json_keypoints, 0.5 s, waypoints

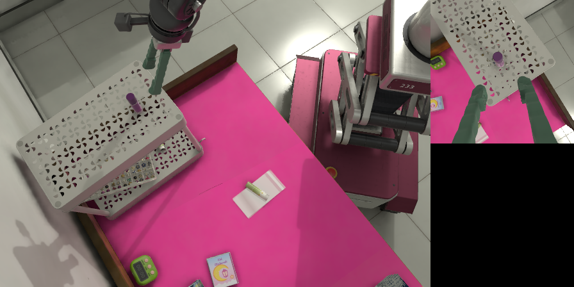R 323 -651 924, 9 -29 -95, -90 -43 5, 46. Camera 710 -444 1632, -34 -6 -94, -18 98 0
{"arm": {"points": [312.3, -616.1, 1038.2, 352.9, -636.4, 922.3, 293.4, -665.0, 925.3]}}

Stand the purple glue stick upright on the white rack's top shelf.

{"done": true}
